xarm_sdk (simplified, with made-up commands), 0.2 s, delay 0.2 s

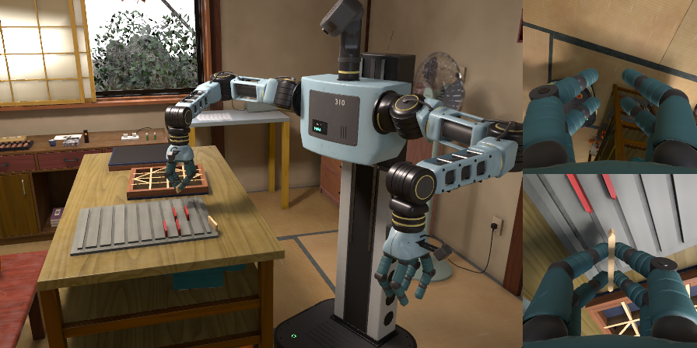R 434 -356 84, 4 3 -100, 66 -75 0, 0, tips 19 -6 131, 19 9 131, -19 9 131, -19 -7 130. L 424 483 89, 0 5 -100, 99 -14 0, 24, tips 19 20 131, 19 -20 131, -19 -20 130, -19 21 131. Base. Camera 1133 915 587, -60 -74 -31, -77 63 0
right.set_servo_cartesian([434.0, -356.2, 84.2, 179.7, -2.9, 41.6])
right.set_gripper_position(0)
right.move_thumb(18.7, -6.0, 130.5)
right.move_index(18.6, 9.4, 131.2)
right.move_middle(-18.6, 8.6, 131.0)
right.move_ring(-18.6, -6.9, 130.5)
left.set_servo_cartesian([424.2, 482.8, 88.7, -179.8, -2.8, 81.7])
left.set_gripper_position(184)
left.move_thumb(18.7, 20.3, 130.9)
left.move_index(18.6, -20.1, 131.1)
left.move_middle(-18.6, -19.8, 130.5)
left.move_ring(-18.6, 20.5, 130.6)
base.move(0.0, 0.0, 0.0)

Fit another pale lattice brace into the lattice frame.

right.set_servo_cartesian([391.7, -457.4, 78.5, 179.2, -3.3, 27.0])
right.move_thumb(18.6, 24.3, 109.2)
right.move_index(18.6, -33.8, 94.4)
right.move_middle(-18.6, -34.1, 94.4)
right.move_ring(-18.6, 33.6, 94.6)
left.set_servo_cartesian([424.2, 482.7, 88.9, -179.8, -2.8, 81.7])
left.set_gripper_position(186)
left.move_thumb(18.7, 20.5, 130.5)
left.move_index(18.6, -21.1, 131.1)
left.move_middle(-18.6, -19.9, 130.5)
left.move_ring(-18.6, 20.6, 130.6)
